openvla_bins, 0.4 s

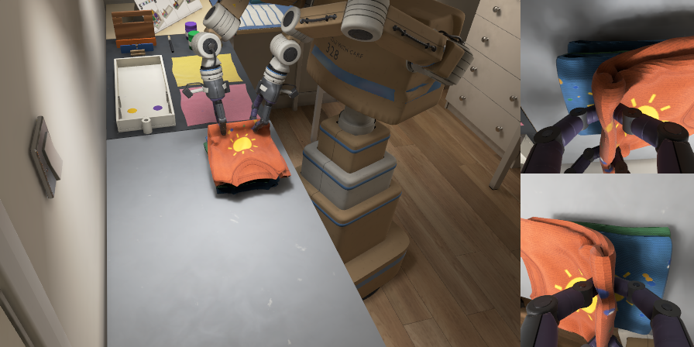R -107 -125 1237, 15 90 41, -24 -37 90, 3, tips 0 -11 144, 0 9 144. L -16 -139 1259, -35 79 50, 29 60 -75, 2, tips 0 11 144, 0 -8 144. Base. Camera 1584, 4 -76 -65

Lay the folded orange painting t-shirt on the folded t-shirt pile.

125 128 140 136 125 129 0 128 128 128 128 128 128 125 128 140 132 128 130 0 128 128 128 128 128 128 128 128 128
